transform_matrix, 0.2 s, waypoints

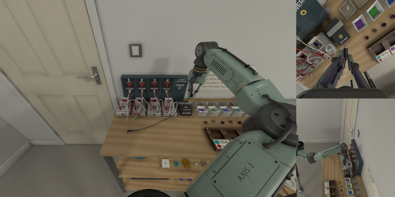R 752 -250 998, 3 -1 -100, -63 -78 -1, 10. Base. Camera 243 2 1339, 81 1 -59, 2 -100 0
matrix: 0.775 -0.632 0.032 0.752 -0.632 -0.775 -0.009 -0.250 0.030 -0.013 -0.999 0.998; gripper: 0.010
base: 0.000 0.000 0.000

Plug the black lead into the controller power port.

matrix: 0.915 -0.400 0.052 0.791 -0.400 -0.916 -0.010 -0.243 0.052 -0.011 -0.999 1.002; gripper: 0.000
